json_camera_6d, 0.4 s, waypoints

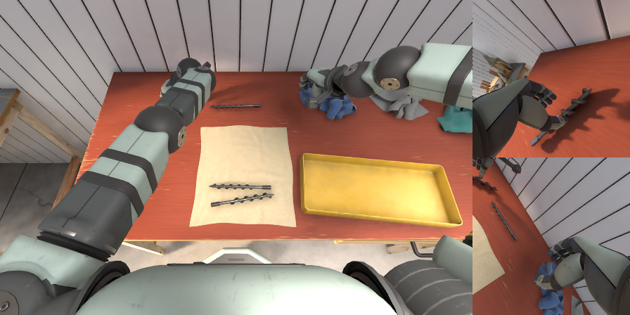R 200 -175 638, -4 35 94, -26 -91 33, 42, tips 13 12 104, 18 67 105, 3 67 105, -10 67 102. L -203 -204 801, 3 43 90, 91 37 -20, 35, tips 13 -16 105, 18 -64 106, 3 -64 105, -10 -64 102. Base. Head 0 62. Camera 1514, 0 -47 -88
{"right": {"position": [0.200, -0.175, 0.638], "rotation": [-0.965, 0.230, -0.123, -0.258, -0.910, 0.325], "gripper": 0.042, "thumb": [0.013, 0.012, 0.104], "index": [0.018, 0.067, 0.105], "middle": [0.003, 0.067, 0.105], "ring": [-0.010, 0.067, 0.102]}, "left": {"position": [-0.203, -0.204, 0.801], "rotation": [0.419, -0.825, 0.379, 0.908, 0.368, -0.203], "gripper": 0.035, "thumb": [0.013, -0.016, 0.105], "index": [0.018, -0.064, 0.106], "middle": [0.003, -0.064, 0.105], "ring": [-0.010, -0.064, 0.102]}, "base": [0.000, 0.000, 0.000], "head": [0.001, 1.082]}

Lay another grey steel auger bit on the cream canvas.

{"right": {"position": [0.201, -0.175, 0.639], "rotation": [-0.965, 0.231, -0.121, -0.259, -0.909, 0.326], "gripper": 0.042, "thumb": [0.013, 0.012, 0.104], "index": [0.018, 0.067, 0.105], "middle": [0.003, 0.068, 0.105], "ring": [-0.010, 0.067, 0.102]}, "left": {"position": [-0.205, -0.183, 0.835], "rotation": [0.452, -0.805, 0.383, 0.892, 0.401, -0.210], "gripper": 0.042, "thumb": [0.013, -0.012, 0.105], "index": [0.018, -0.067, 0.106], "middle": [0.004, -0.067, 0.105], "ring": [-0.010, -0.067, 0.102]}, "base": [0.000, 0.000, 0.000], "head": [0.004, 1.080]}
